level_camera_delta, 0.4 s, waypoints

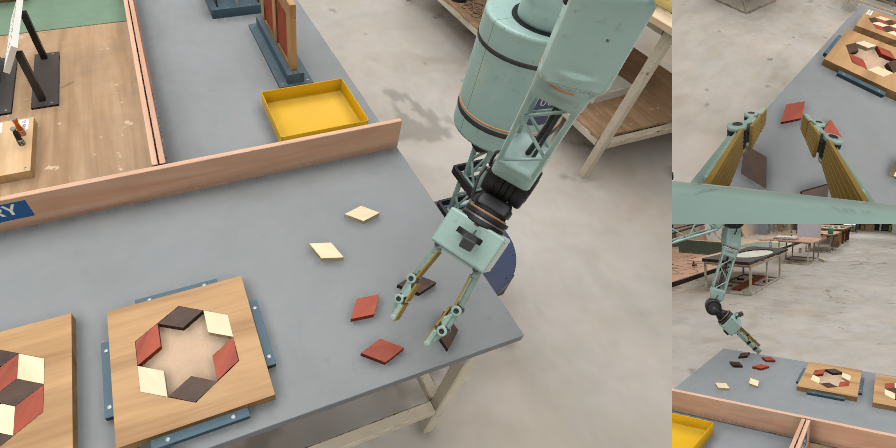R 205 850 466, -46 72 -51, -74 0 67, 70. Base. Camera 928, 4 76 65, 100 -5 0

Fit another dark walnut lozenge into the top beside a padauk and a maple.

R578521521500483500500 B500500500
